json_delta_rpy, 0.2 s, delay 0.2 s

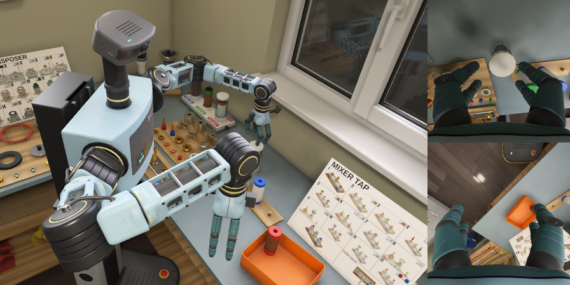R 401 -266 402, 0 0 -100, 0 100 0, 112, tips 19 -66 131, 19 66 131, -19 66 131, -19 -66 131. L 454 396 178, 1 0 -100, 57 -82 0, 63, tips 19 40 130, 19 -39 131, -19 -40 131, -19 39 131. Base. Camera 412 -782 1061, -9 77 -63, 98 17 8

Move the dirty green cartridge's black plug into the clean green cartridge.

{"right": {"position": {"x": -0.4, "y": 0.5, "z": 0.2}}, "left": {"position": {"x": -34.9, "y": 31.0, "z": 1.0}, "rotation": {"roll": 0.0, "pitch": 0.2, "yaw": 0.4}, "grip": 0.32, "thumb": {"thumb_x": -0.1, "thumb_y": -5.5, "thumb_z": 0.1}, "index": {"index_x": 0.0, "index_y": 5.5, "index_z": 0.1}, "middle": {"middle_x": 0.0, "middle_y": 5.6, "middle_z": 0.1}, "ring": {"ring_x": 0.0, "ring_y": -5.7, "ring_z": 0.1}}}
